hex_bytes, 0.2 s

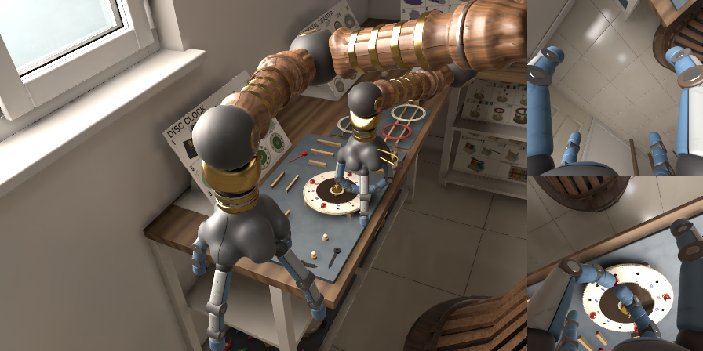R 182 807 984, 0 100 0, -99 0 16, 7, tips 0 -13 163, 116 0 177, 0 13 163, -118 0 177. L -80 577 488, 0 100 0, 48 0 88, 195, tips 0 110 179, 110 0 179, 0 -110 179, -110 0 179. Camera 867, -7 59 80, 99 11 0

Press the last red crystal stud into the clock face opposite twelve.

7F77FC808800800800FFF800800800800800800800800800800800800801800800800800800000800800800800800800800800800800800800
